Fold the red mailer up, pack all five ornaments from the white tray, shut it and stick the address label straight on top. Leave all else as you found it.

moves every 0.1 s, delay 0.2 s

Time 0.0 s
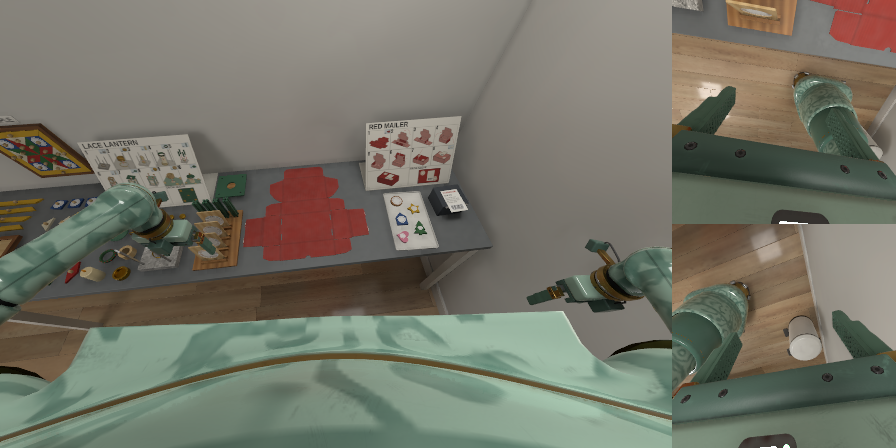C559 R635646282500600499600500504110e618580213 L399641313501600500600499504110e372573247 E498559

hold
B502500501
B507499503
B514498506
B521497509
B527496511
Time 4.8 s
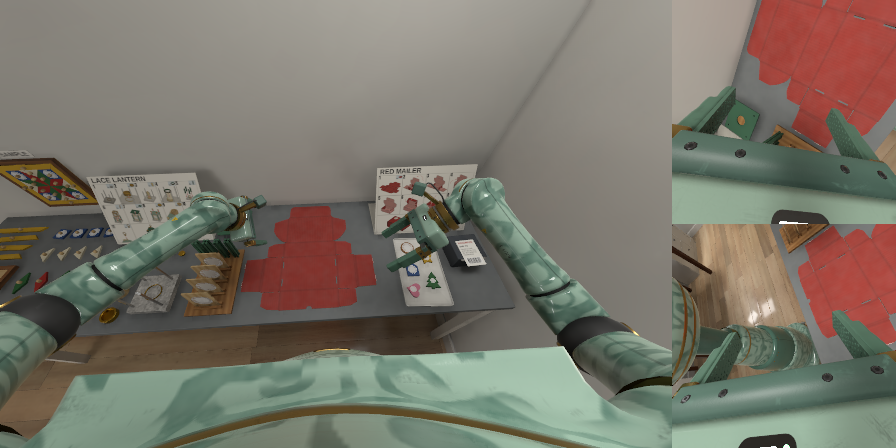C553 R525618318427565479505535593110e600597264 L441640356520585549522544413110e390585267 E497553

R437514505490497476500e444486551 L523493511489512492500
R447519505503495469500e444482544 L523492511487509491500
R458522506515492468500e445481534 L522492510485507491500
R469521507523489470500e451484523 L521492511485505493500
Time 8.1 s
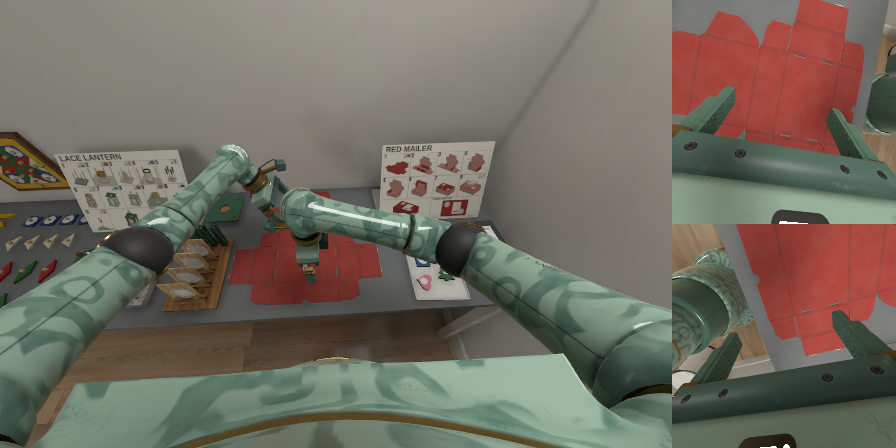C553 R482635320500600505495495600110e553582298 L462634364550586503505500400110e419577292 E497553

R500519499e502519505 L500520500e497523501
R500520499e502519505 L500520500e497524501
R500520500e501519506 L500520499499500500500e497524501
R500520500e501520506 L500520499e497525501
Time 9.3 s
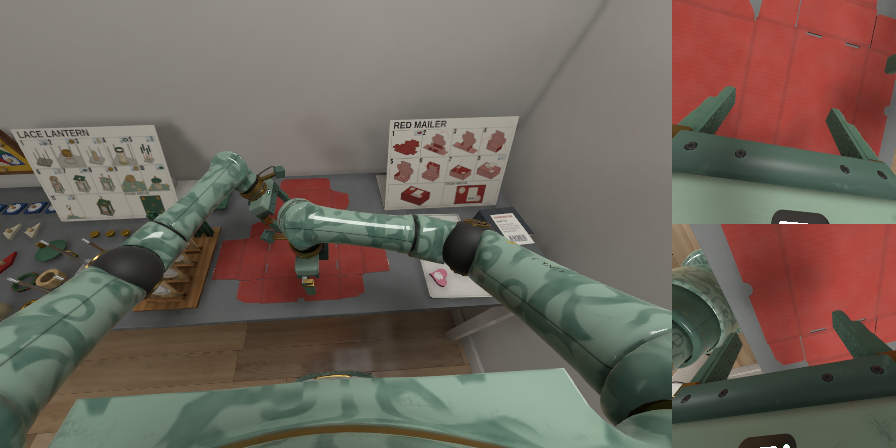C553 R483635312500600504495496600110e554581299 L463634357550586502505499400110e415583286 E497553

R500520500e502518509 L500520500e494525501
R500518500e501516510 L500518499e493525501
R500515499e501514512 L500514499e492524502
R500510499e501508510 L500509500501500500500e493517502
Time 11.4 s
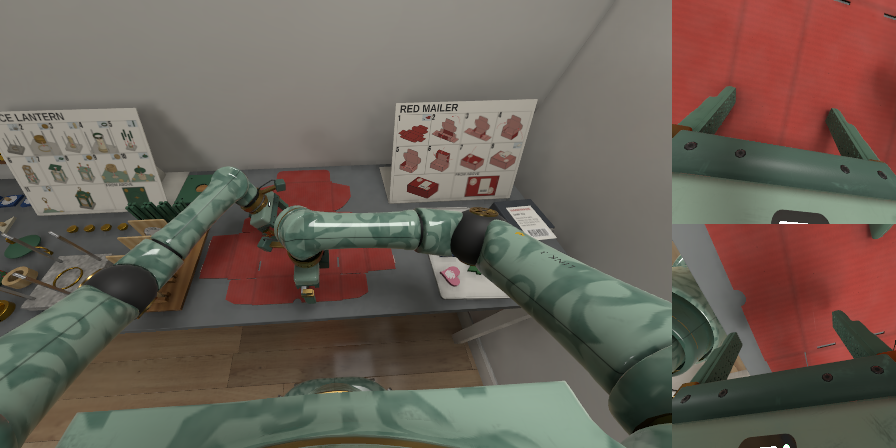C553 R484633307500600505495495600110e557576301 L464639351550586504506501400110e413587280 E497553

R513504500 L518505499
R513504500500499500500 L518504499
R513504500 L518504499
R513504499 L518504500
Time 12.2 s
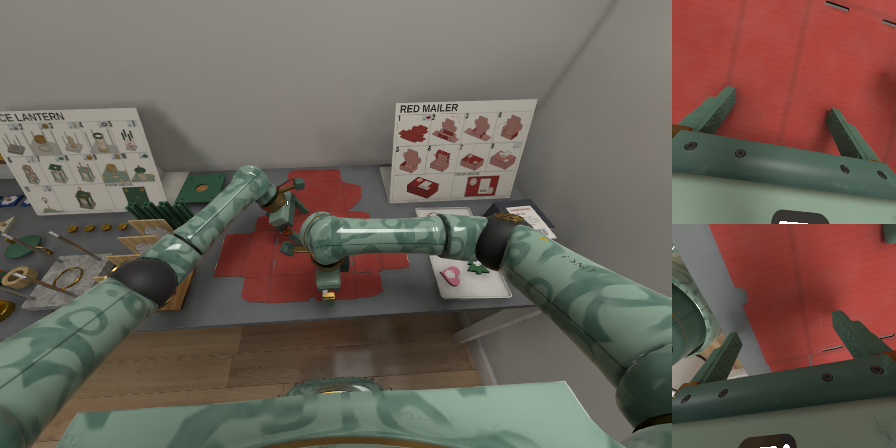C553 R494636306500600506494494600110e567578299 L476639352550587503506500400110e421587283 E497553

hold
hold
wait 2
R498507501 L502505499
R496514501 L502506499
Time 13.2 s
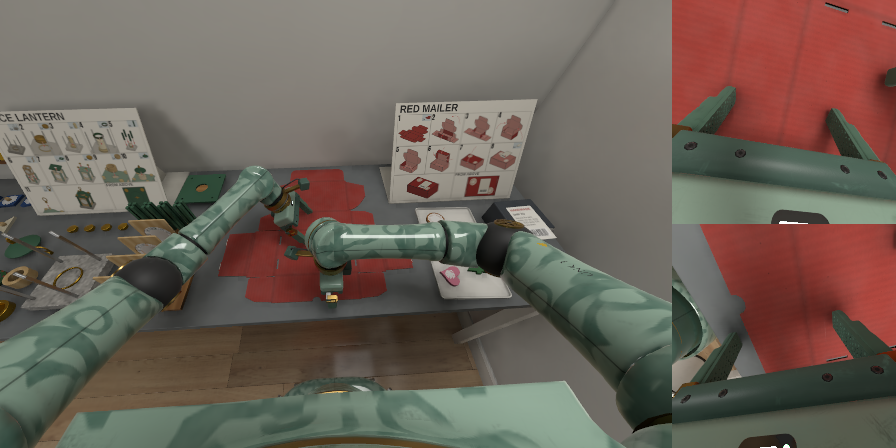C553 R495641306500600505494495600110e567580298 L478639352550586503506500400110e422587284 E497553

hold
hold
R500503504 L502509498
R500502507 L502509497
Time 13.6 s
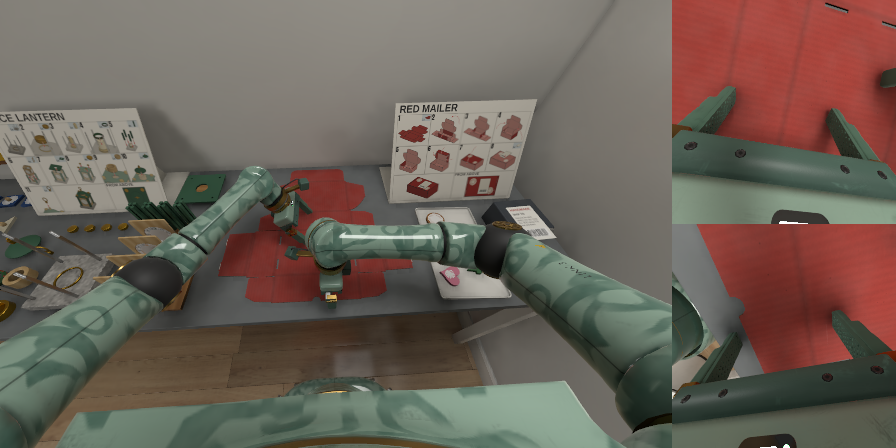C553 R495642306500600504494496600109e567581298 L478639352550586504506500400110e422587284 E497553

R500502510
R500502511
R500501512
R500501511
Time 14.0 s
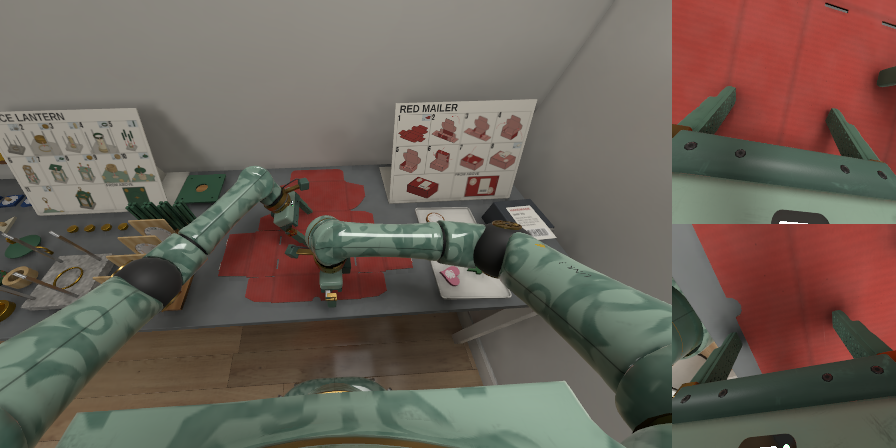C553 R495642307500600503494497600110e567580298 L478639352550586504506500400110e422587284 E497553

R500500508
R500498507
R500494506
R500491506
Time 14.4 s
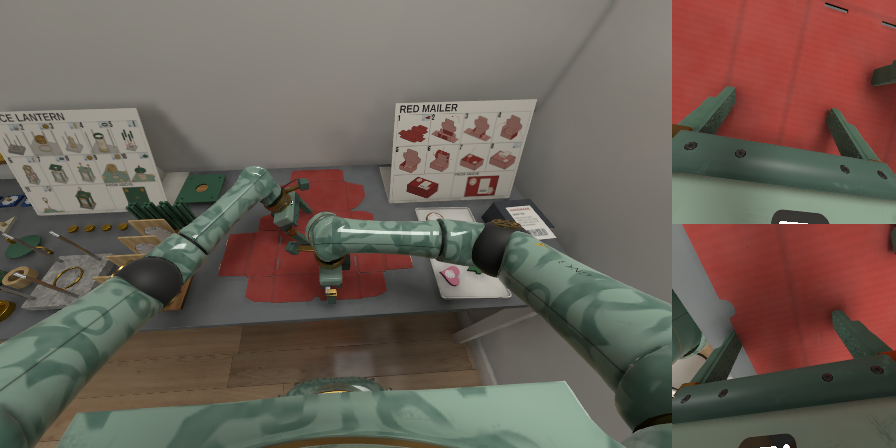C553 R495642309500600502494498600110e566580298 L478639352550586504506501400110e422587284 E497553

R500490507
R500489508
R500487509
R499486511
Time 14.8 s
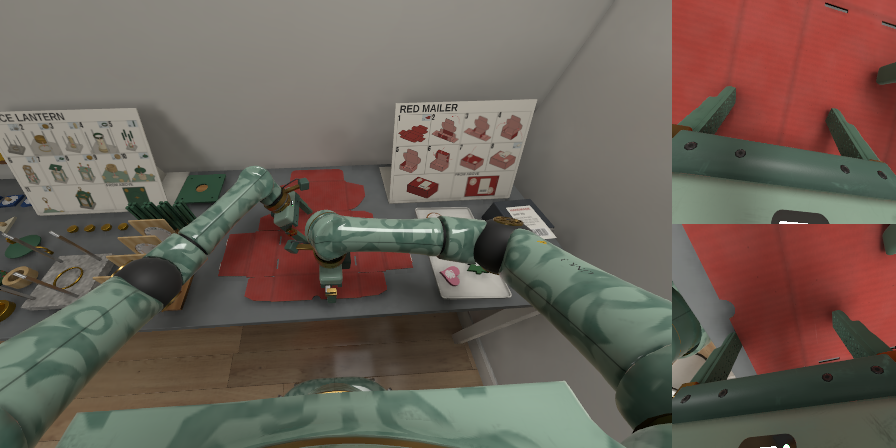C553 R495640309500600503494497600110e567579299 L478639352550586504506501400110e422587284 E497553

R499486513
R499485516
R499486519
R499488516
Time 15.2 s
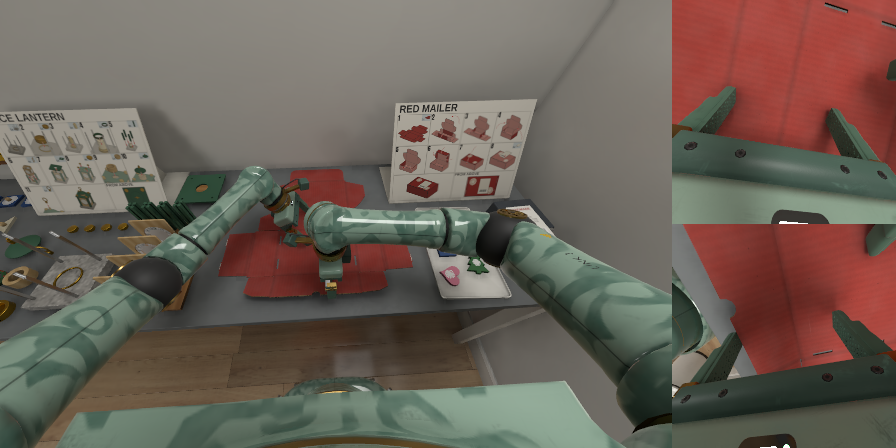C553 R495635311500600503494497600110e567576301 L478639352550586504506501400110e422587284 E497553

R499487514
R499488515
R499491519 L501509497
R499495522500500500478
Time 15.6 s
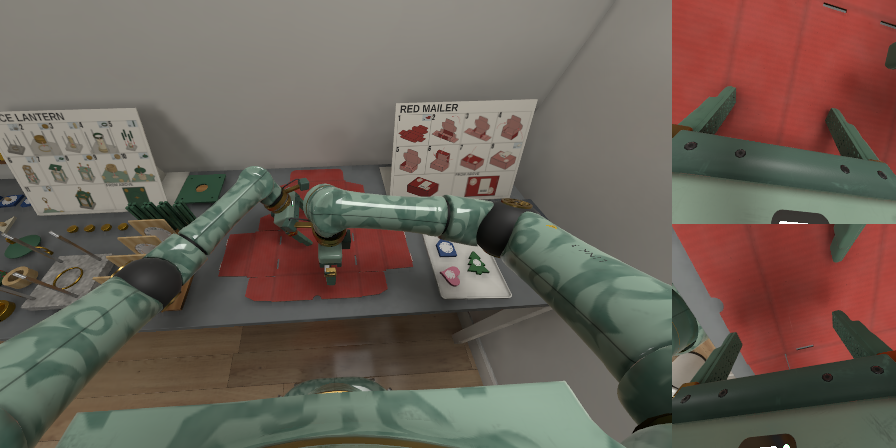C553 R494629317500600505494495600110e566572303 L478639352551586504506500400109e422587284 E497553

R499500522
R499505521500500501467
R500512519
R500517517501500500490
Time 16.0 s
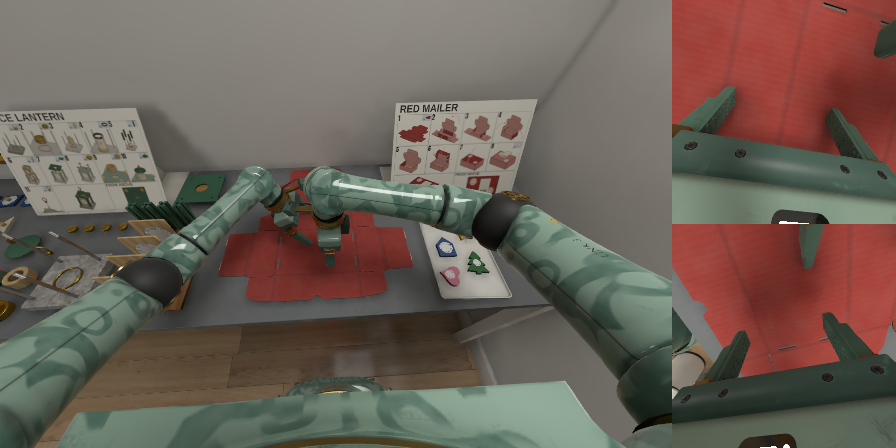C553 R494627325500600505495495600089e564570304 L478639352551586504506500400109e422587284 E497553

R499521512
R499521508
R500514504
hold
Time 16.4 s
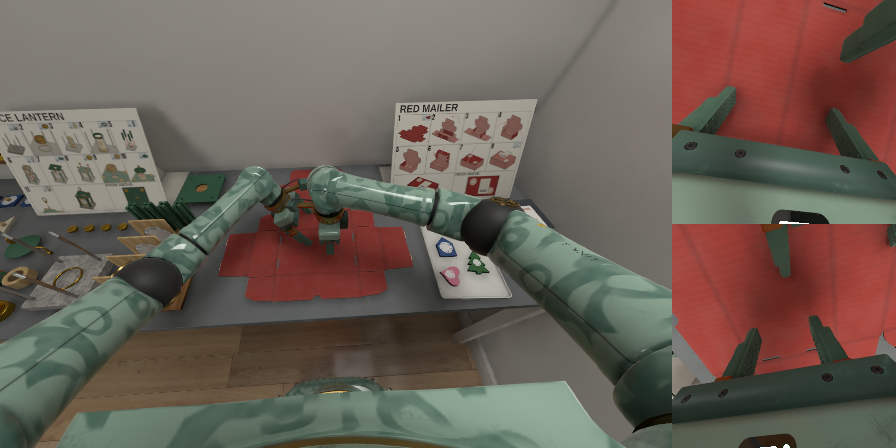C553 R494632332500600505495495600058e561572303 L478639352551586504506500400109e422587283 E497553

hold
hold
R501490487500500500527
R502482472500499500540
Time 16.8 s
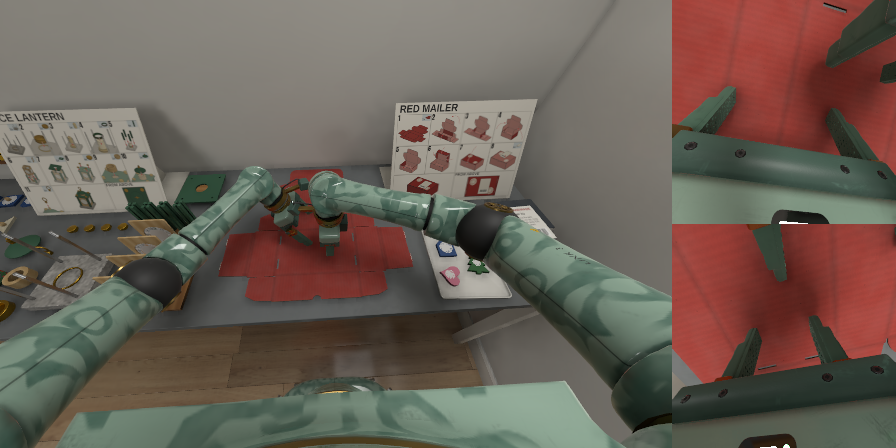C553 R493637334500600505495495600058e560574302 L478639352551586504506500400109e422587284 E497553

R503487461e516502498
R503500455499500500511
R502508454
R502511458
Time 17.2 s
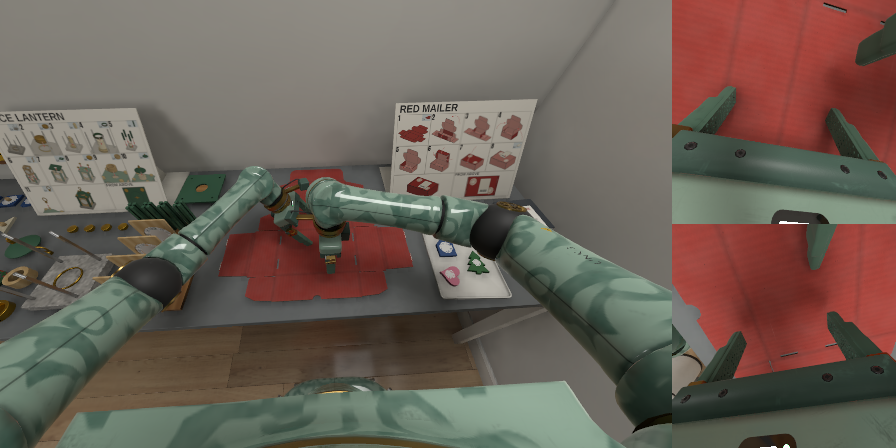C553 R494632324499600506494494600098e565574302 L478639352551586504506500400109e422587284 E497553

R502517472
R501520487
R501518496
R500514499
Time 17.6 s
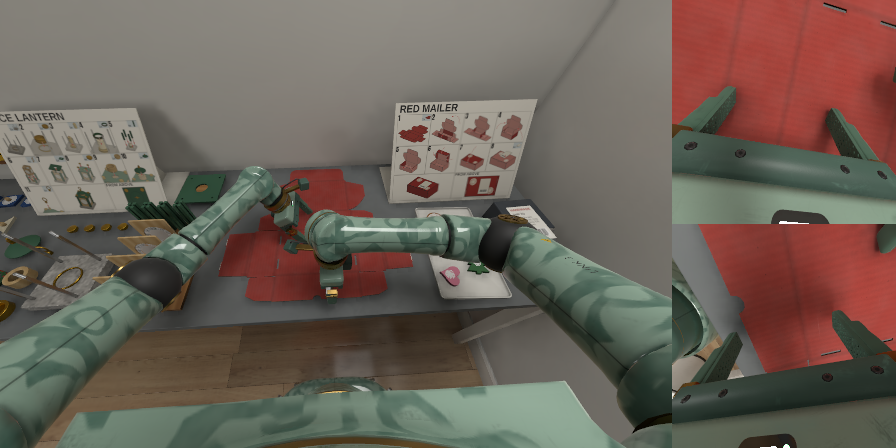C553 R495638307499600505494495600109e568578299 L478639352551586504506500400109e422587284 E497553

R500508500
hold
R500503500501500500500
hold
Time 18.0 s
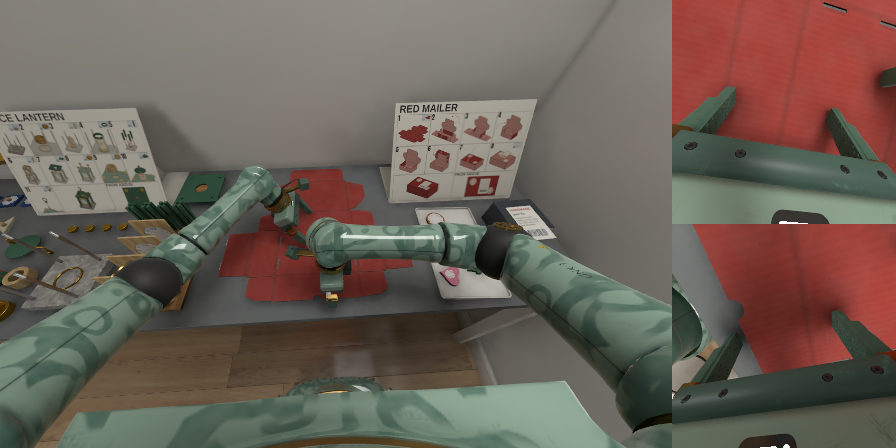C553 R495642307499600504494496600109e567581297 L478639352551586504506500400109e422587284 E497553

hold
R500503503
R500502507
R500502510
R500502512
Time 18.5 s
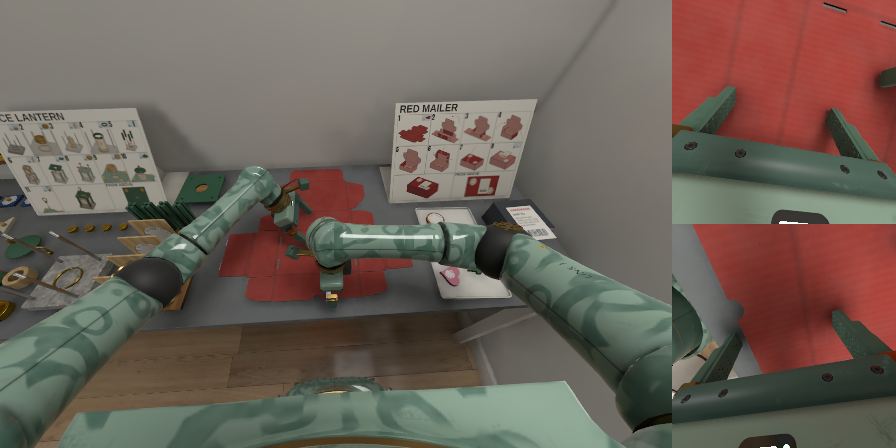C553 R495642307500600503494497600110e567581297 L478639352551586504506500400109e422587284 E497553

R500502513
R500501512
R500500509
R500498508
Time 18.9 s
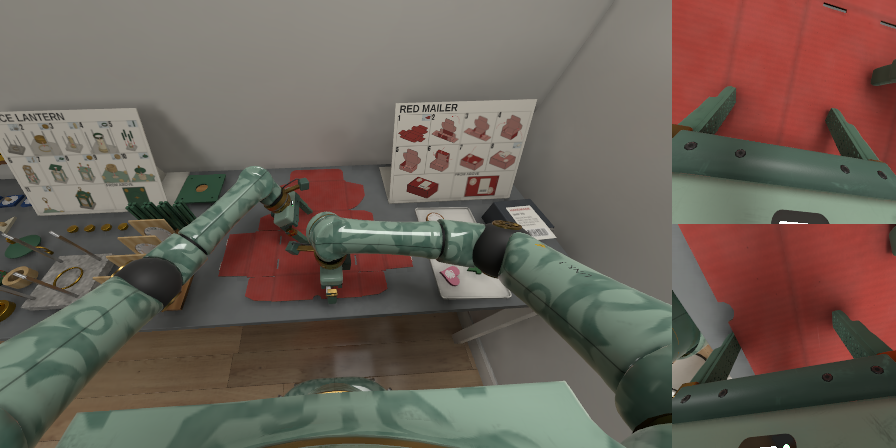C553 R495642310500600502493497600110e567580298 L478639352551586504506501400109e422587284 E497553

R500495507
R500491507
R500490507
R500490508
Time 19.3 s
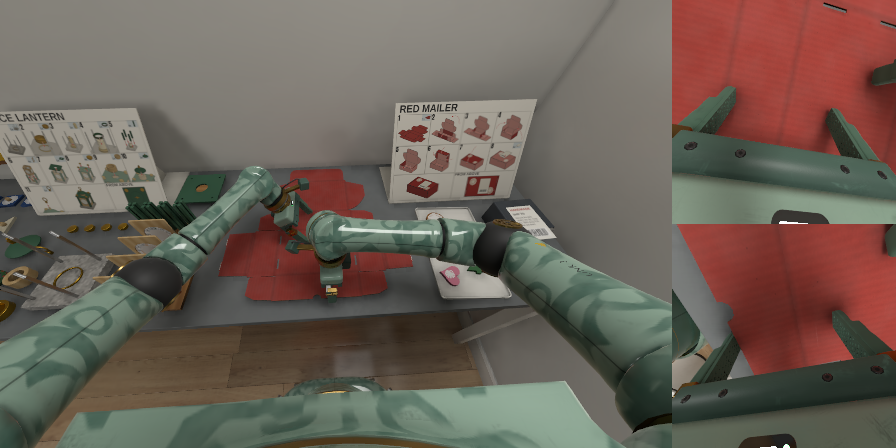C553 R495641310500600503493497600110e567580298 L478639352550586504507501400109e422587284 E497553

R500489509
R500487511
R500487513
R499487514
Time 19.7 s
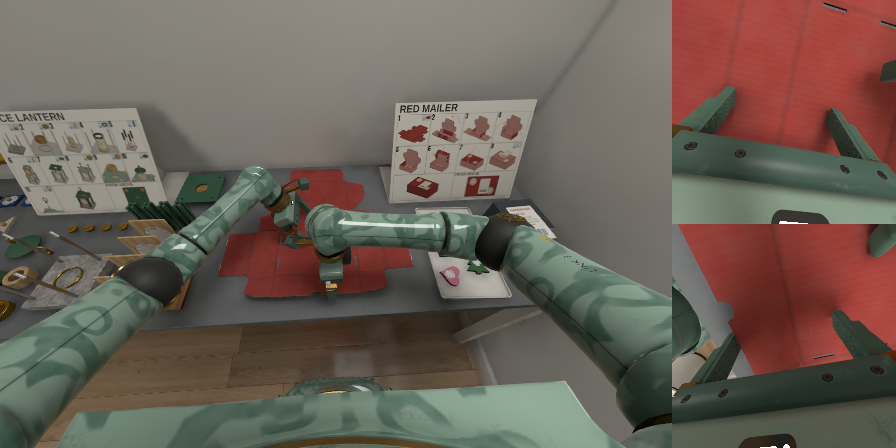C553 R495637311500600504493496600110e567578300 L478639352551586504507501400109e422587284 E497553

R499487517
R499487518
R499489520
R499491520
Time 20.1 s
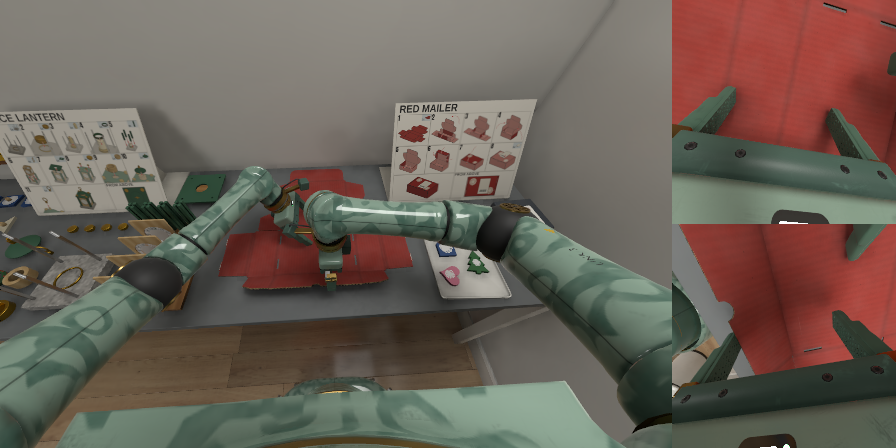C553 R495632314500600503493497600110e566574302 L478639352550586504507501400109e422587284 E497553

R500492523
R500493525502501500478
R499499525
R499505524502500500473
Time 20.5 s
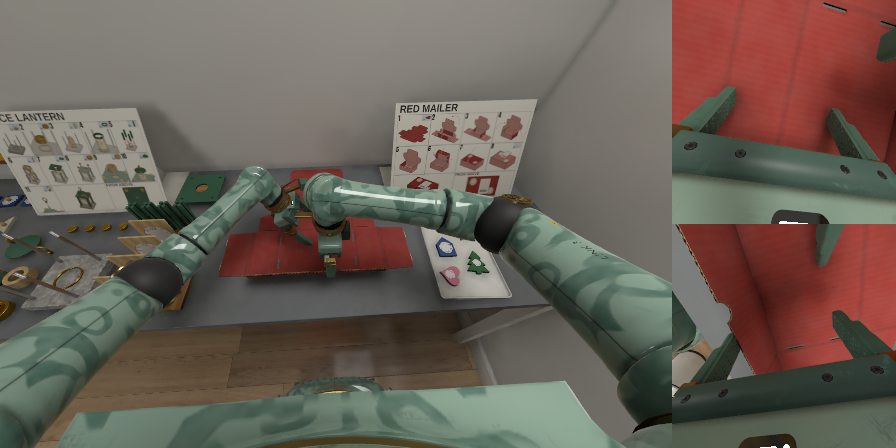C553 R494628321500600504494496600110e565571303 L478639352551586504507500400109e422587284 E497553

R500512521
R500517518501500500489
R500521513
R500521510
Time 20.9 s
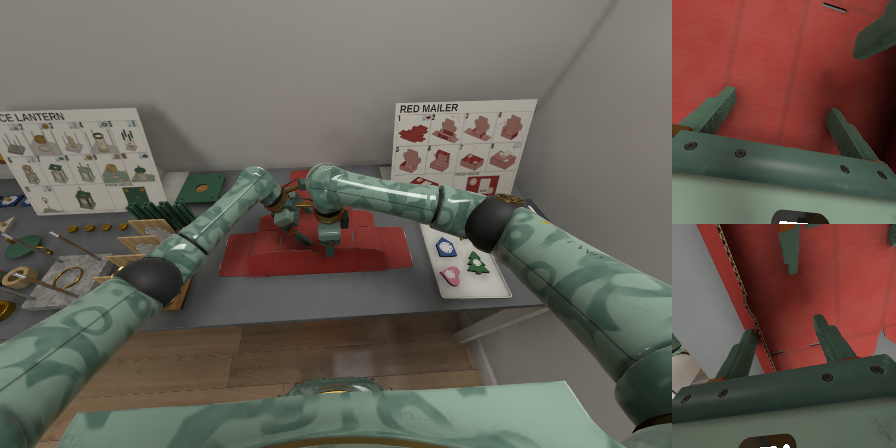C553 R494630331500600505494495600058e562571304 L479639352551586504507500400109e422587284 E497553

R501519506
hold
R501514503
hold
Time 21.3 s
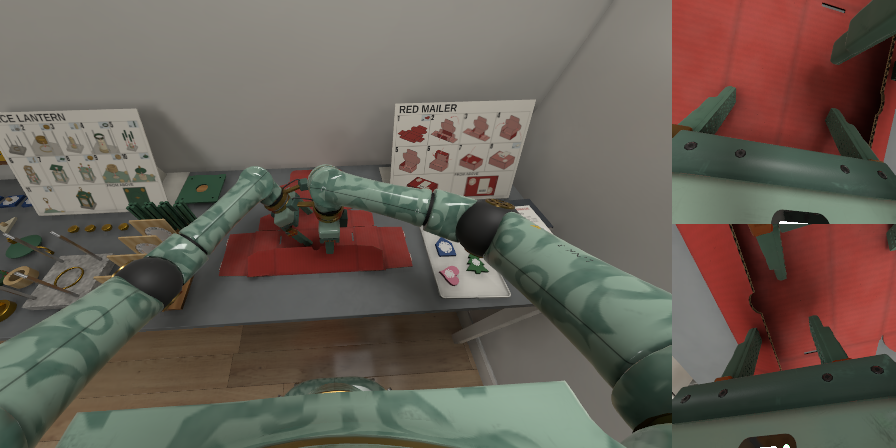C553 R493634334500600503493497600058e559573303 L478639352550586504506500400109e422587284 E497553

hold
hold
hold
hold
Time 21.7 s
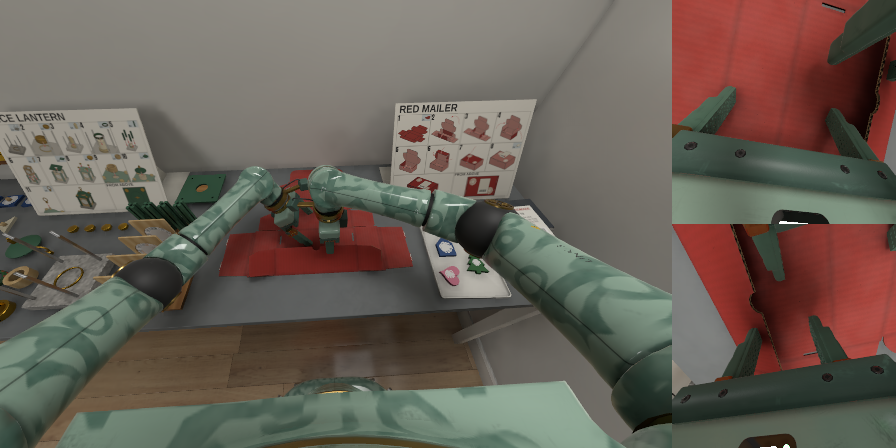C553 R493634334500600503493497600058e559573303 L478639352551586504506500400109e422587284 E497553

hold
hold
R501506498
R504494490
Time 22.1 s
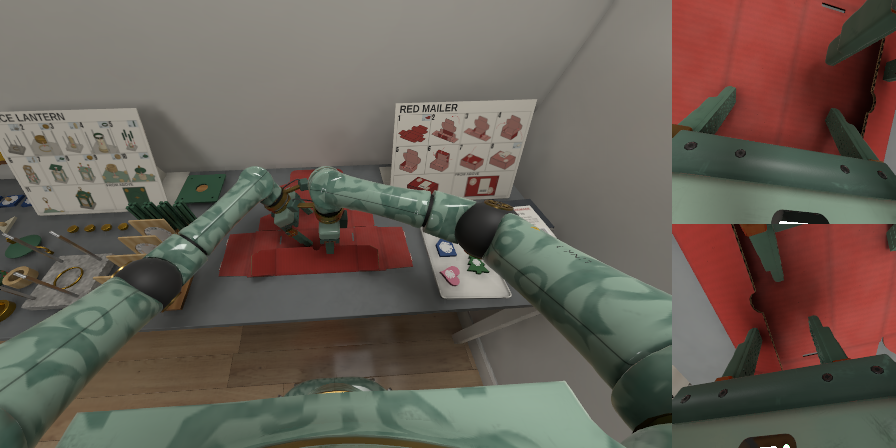C553 R493635335500600504494496600058e559573303 L479639352551586504506500400109e422587284 E497553

R508480480501500500493
R516471474
R524470471500500500491e534489501
R529473469499500501500
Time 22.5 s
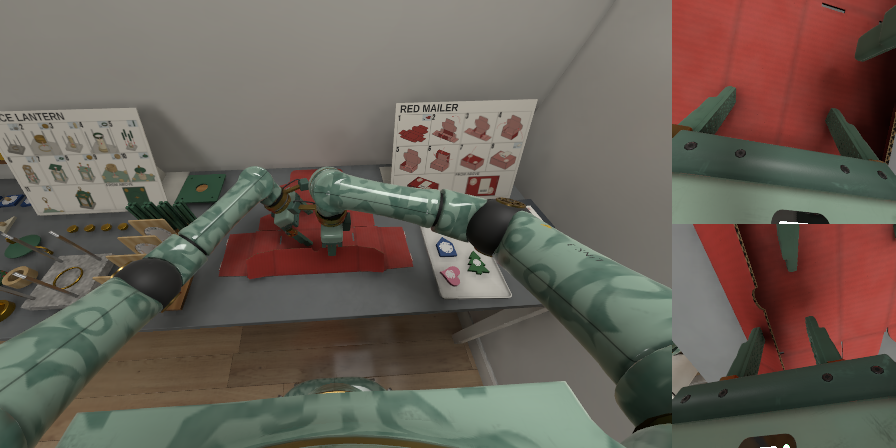C553 R496630329499600505494495600051e563572303 L479639352551586504506500400109e422587284 E497553

R532478467499500502490
R533488464498500503500
R534496462496500505490
R534501461496500506500
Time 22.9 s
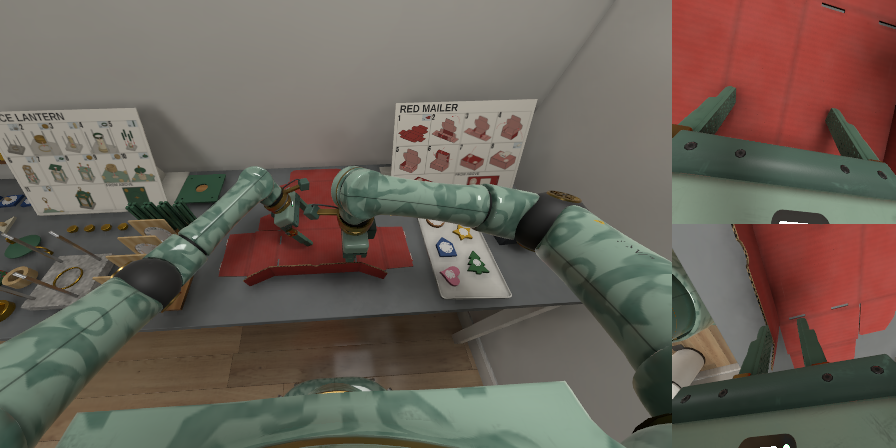C553 R508619316497600506494494600032e579568302 L479639352551586504507500400109e422587284 E497553

R534503462496500506494
R528513469496499505500
R520524478497499503500
R511534489
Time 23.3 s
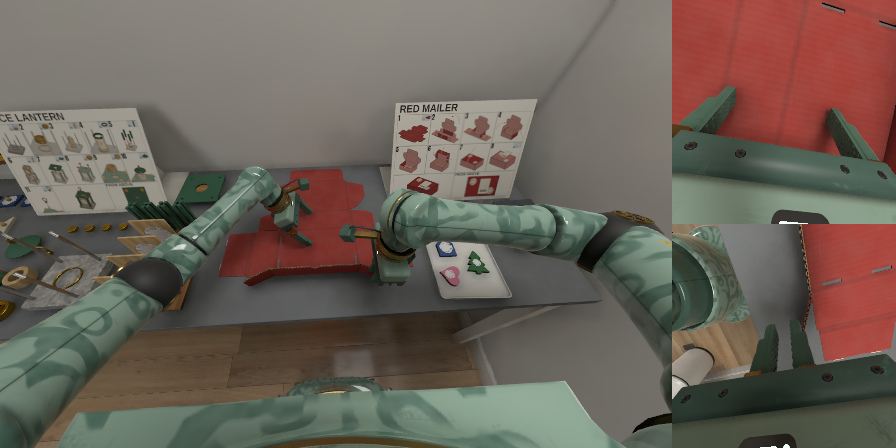C553 R521620301488599501494498600016e598568293 L479639352551586504507500400109e422587284 E497553

R504537500499500501504e502522482
R496526513
R493510521500500502517
R498502525500500504500
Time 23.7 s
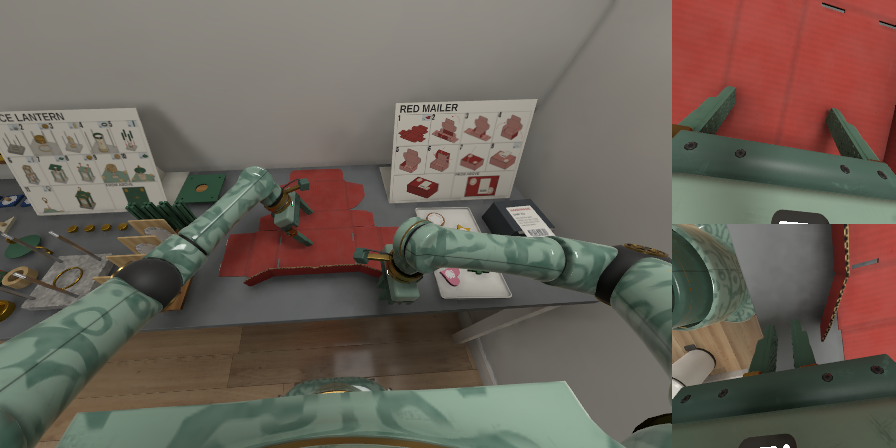C553 R525634297486599499494500600020e604576284 L479639352551586504507500400109e422587283 E497553

R503503523500500506518
R500504522499500510500
R492504521499500514520
R482503517500501516500
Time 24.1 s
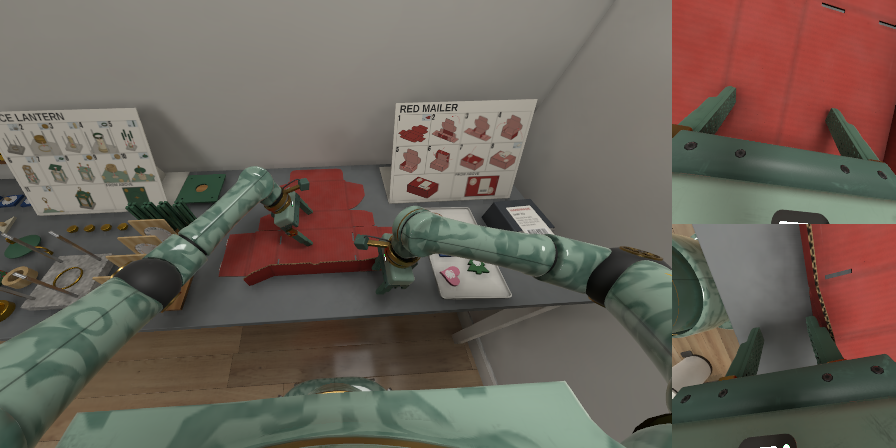C553 R524635307479598498493500600052e603577284 L479639352551586504507500400109e422587283 E497553

R474503513500501514507
R470504508500500509500
R471503505500500505489
R471502503
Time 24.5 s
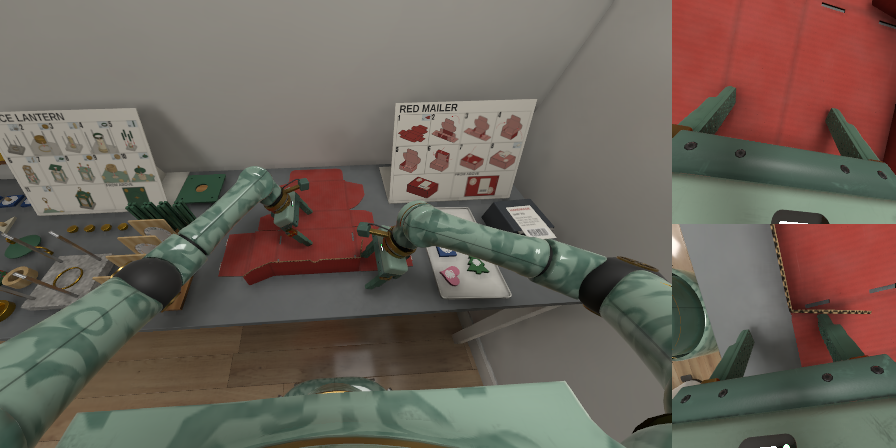C553 R516637313460592497494501600078e603580281 L478639352551586504507500400109e422587284 E497553

R473502502500500501469
R478501501
R484500499
hold
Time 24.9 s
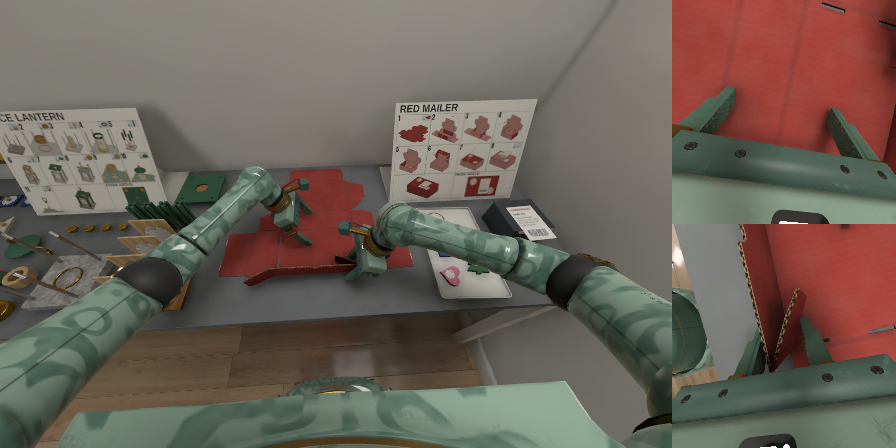C553 R506637314458591497494500600039e595584284 L479639352551586504507500400109e422587283 E497553

R497500500
R500500501
R500500501500500500475
hold
hold
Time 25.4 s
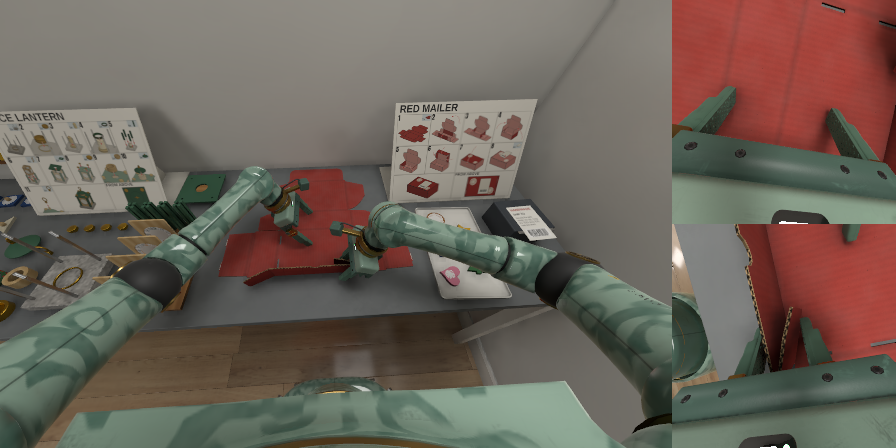C553 R502637314457590497494500600039e591585286 L479639352551586504507500400109e422587283 E497553

hold
hold
hold
R500491500499500499512
R500474501499500498500
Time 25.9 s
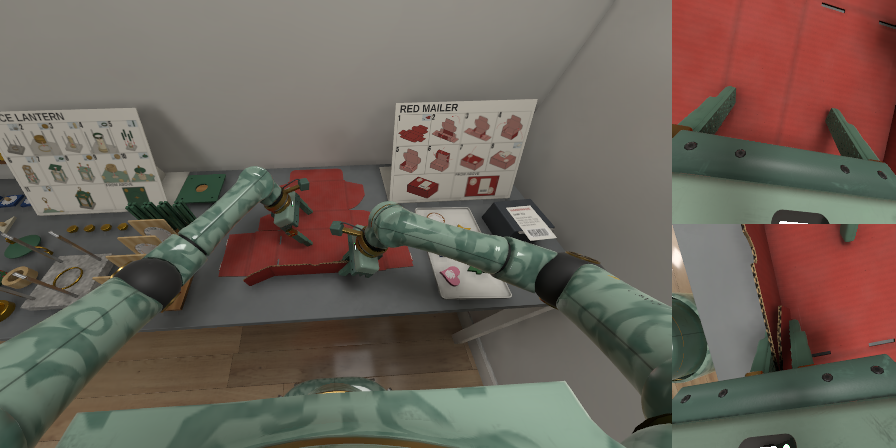C553 R502637314458591498494500600015e591585286 L479639352551586504507500400110e422587283 E497553

R499462503500499497514
R498459506500499496500
R496468516500500497505
R494484530
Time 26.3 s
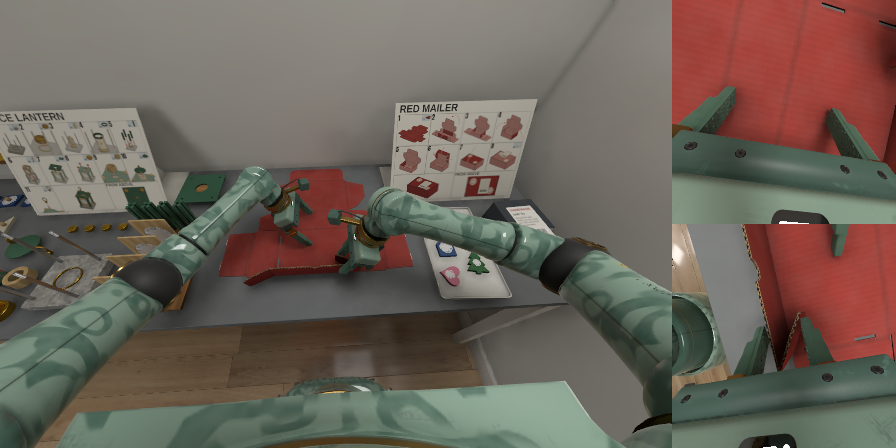C553 R501626315461592498494500600040e591580290 L479639352551586504507500400110e422587284 E497553

R494496530
R496499517
hold
R501500501500500500500
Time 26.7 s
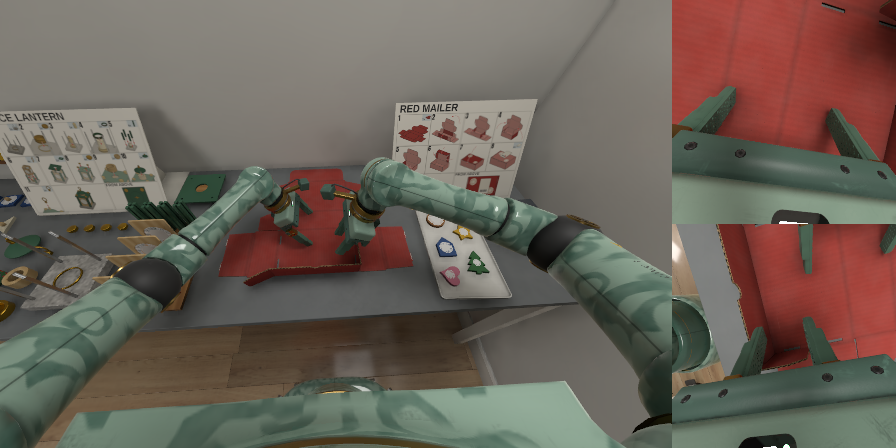C553 R499620324462593498494500600045e587574296 L479639352551586504507500400110e422587283 E497553

hold
hold
hold
hold
R500501501
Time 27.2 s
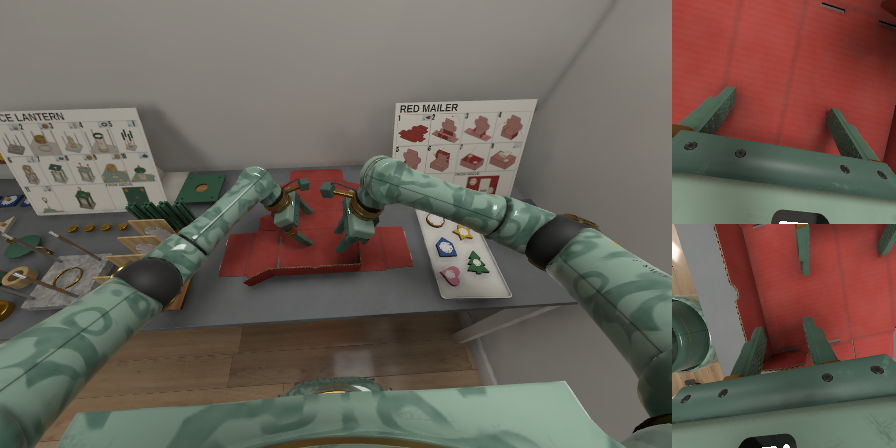C553 R499620325462593498494500600045e586574297 L479639352551586504507500400110e422587284 E497553

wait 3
R500500501 L500499498
R499501502 L498488496499500502481
R496502504 L486476489500500504500
R493504505500500500503 L472468479500500506476
R491506506 L463468473499500507500
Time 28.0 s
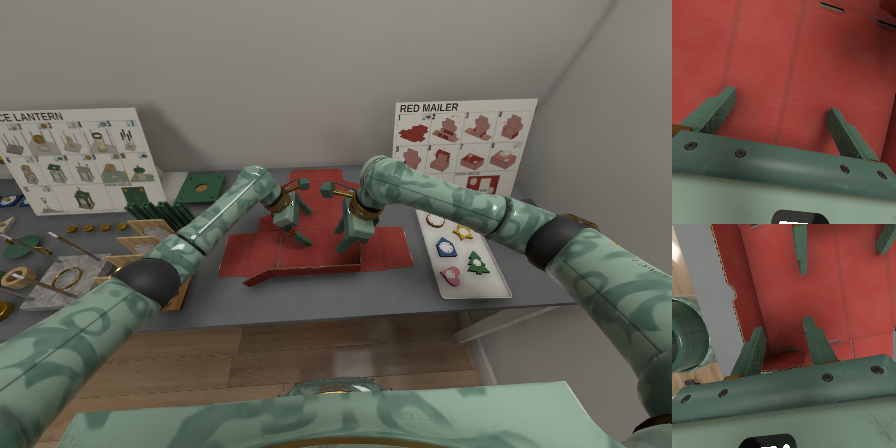C553 R499620325462593497494500600045e586574296 L478637350549587503507500400095e421587283 E497553

R490507507 L462469472499500507482
R489509508 L464471470499501508500
R487510508 L466474466499501508487
R482513506 L472482459498501508500
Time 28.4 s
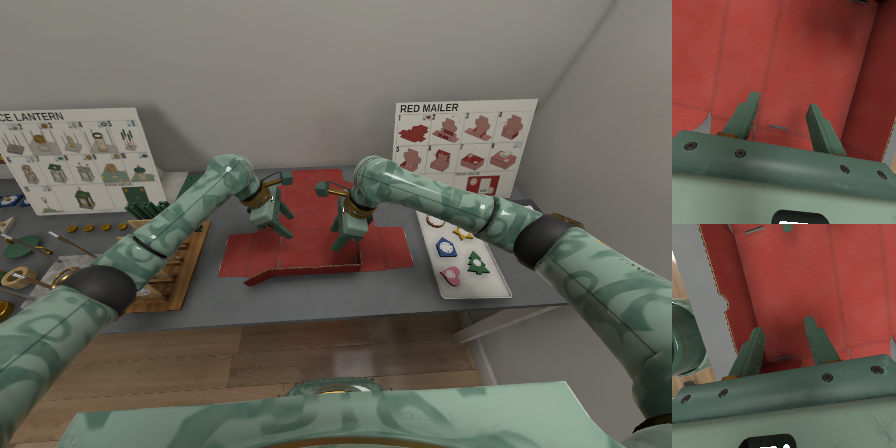C553 R496622328463593497494501600048e582575297 L465625341541591504507501400053e404584278 E497553

R478516503500500500503 L479490452498500508491
R476518501 L485497447498500509500
R475518500 L489501445498501509490
R476519499501500500500 L491502445498501508500
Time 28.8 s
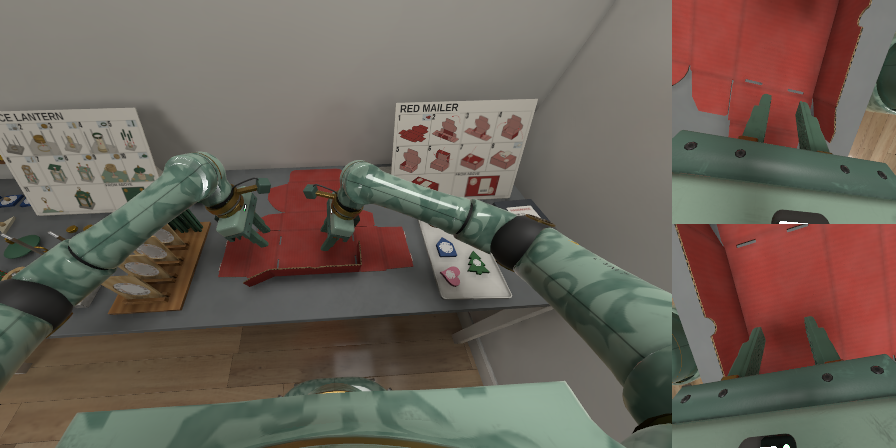C553 R490627330463593497494501600049e573577298 L454617327532595503507501400031e389578270 E497553

R478519499 L491503447499500507495
R486517499 L491512454499500507500e488501478
R494515499 L493523465499501506500
R499514500 L497534482
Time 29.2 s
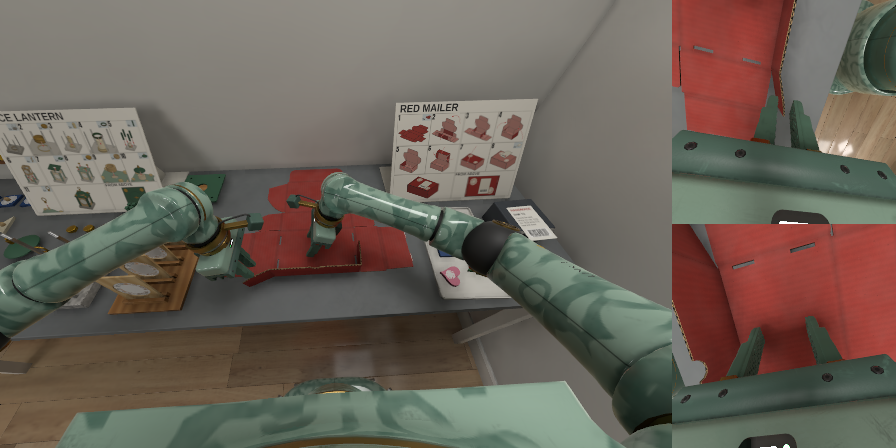C553 R478636330463593497493501600051e563581297 L449618302519598502507501400016e380574261 E497553

R499513500 L499538496499500501500
R500508499 L499526501
R500507499
hold
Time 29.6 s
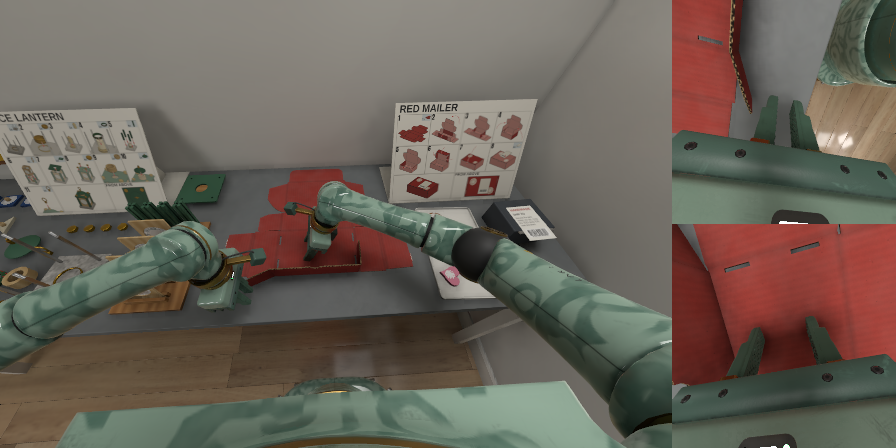C553 R477641331462593497493500600051e560583296 L448630294514599501506500400016e379580254 E497553

L500500500
R500507499 L500500502500500500505
L503501511500500499500
L504502521500500498516
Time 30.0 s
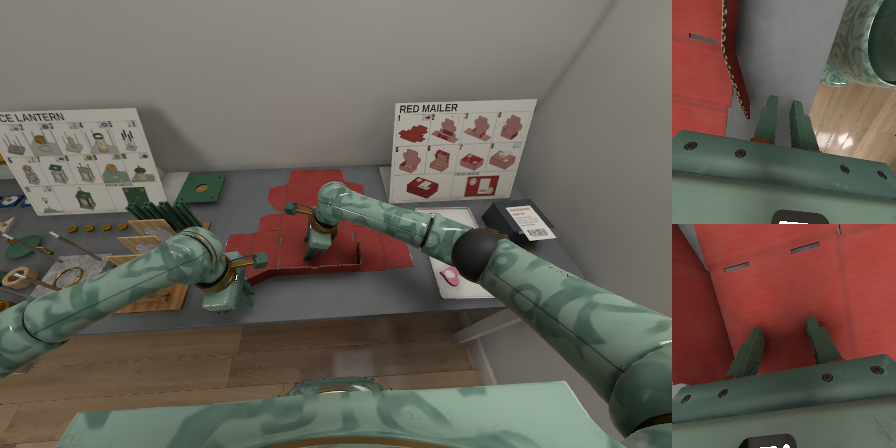C553 R477641331462593497494500600051e560583296 L447633294514599501507500400016e380581253 E497553

L498503523500500496500
L491503519500500493518
L497503519501500488500
L509504520501500484519
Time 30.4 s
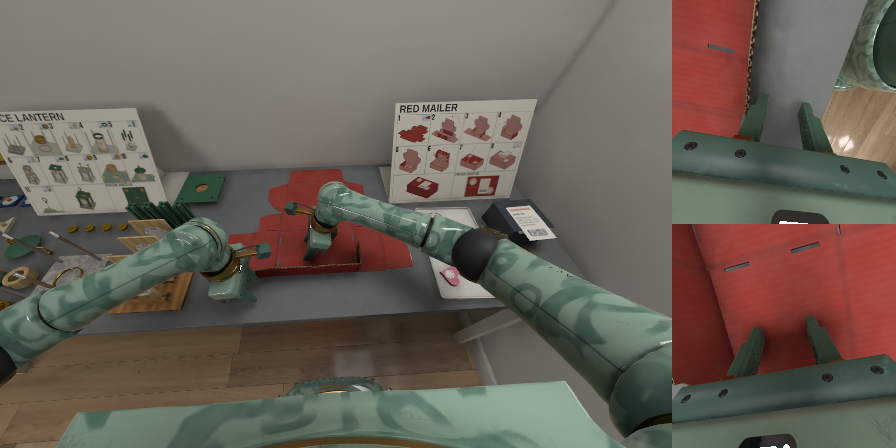C553 R477641331462593497494500600051e560583296 L448633300516599501506500400037e382582256 E497553

R500508499 L520503518501500485500
L525503513501500488505
L528503509501500492500
L528503507501500496487
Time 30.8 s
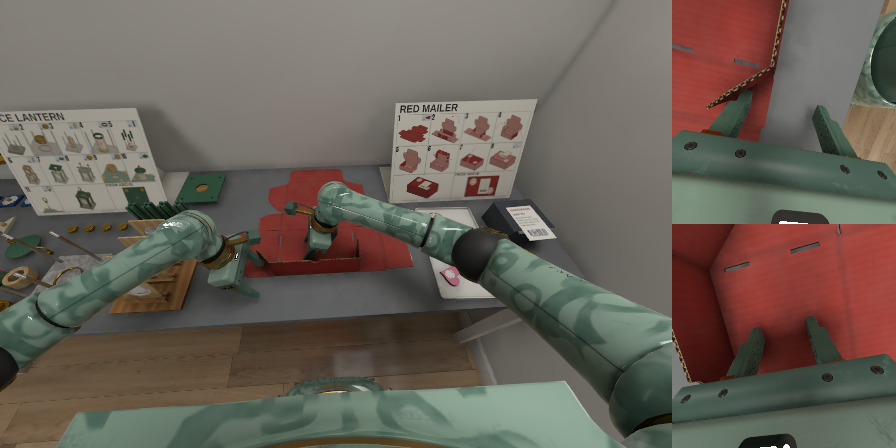C553 R477641331462593497494500600051e560583296 L450635308535594502506499400074e382583254 E497553

L527502506e519514510
L525502506500500500472
L521501504
L515499501500500500476
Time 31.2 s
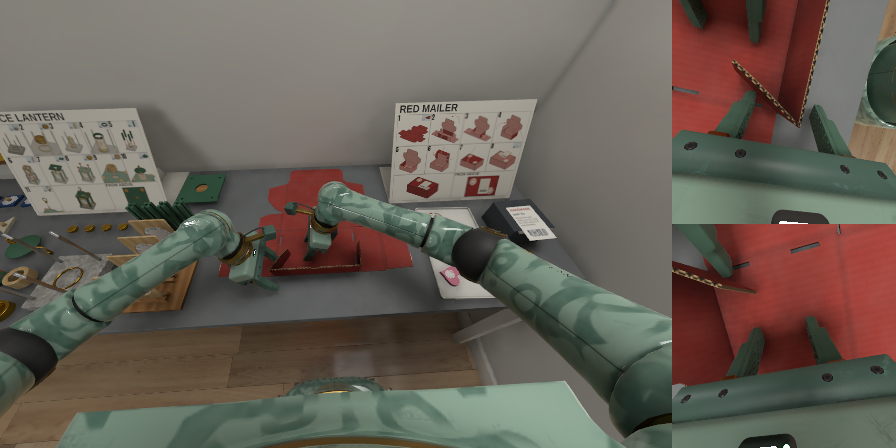C553 R477641331462593497494500600051e560583296 L462636312542591503506500400066e389588258 E497553

L507500500
L503500499500500499500
L502500499500500499497
hold
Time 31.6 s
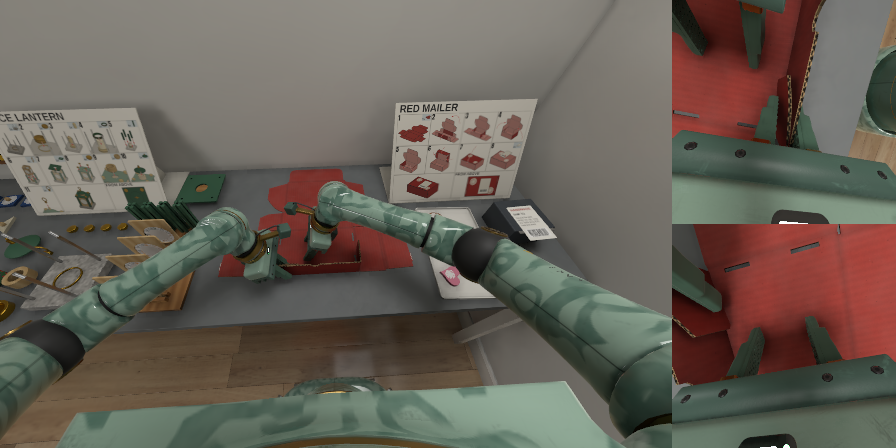C553 R477641331462593497494500600051e560583296 L468636313541591503507500400016e393591260 E497553

hold
L502496498499501500516
L502479500499501501500
L500460503498499503515
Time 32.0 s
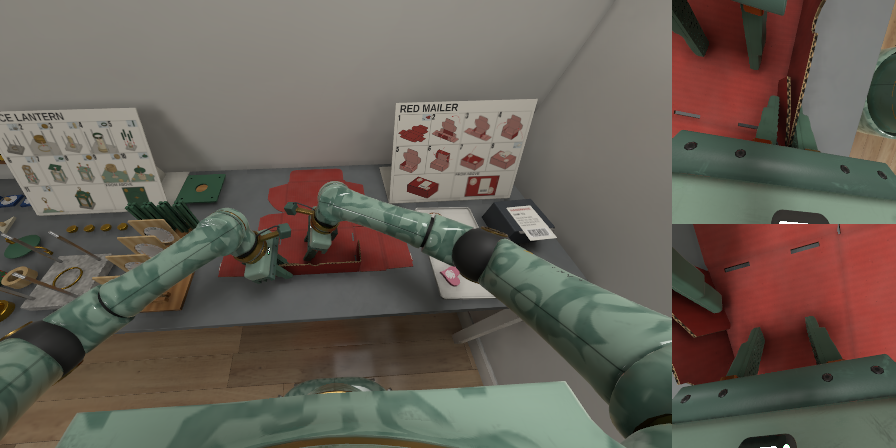C553 R477641331462593497494500600051e560583296 L468636313542591504507501400014e393591260 E497553

L492456506497494505500
L483463508495487506506
L472477510492479506500
L466490510490473506506
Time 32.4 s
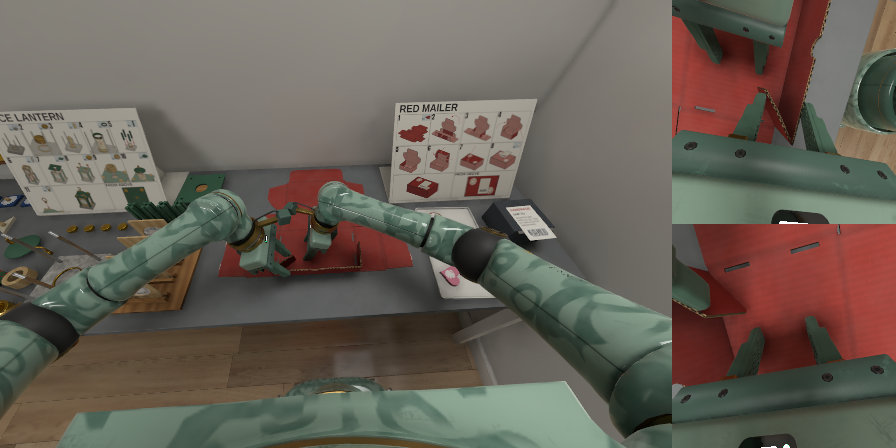C553 R477641331462592497493500600051e560583296 L468623314538593503510499401044e391584266 E497553

L462497511490470506500
L463498511491469506509
L464500511491469506500
L467504511492469506512
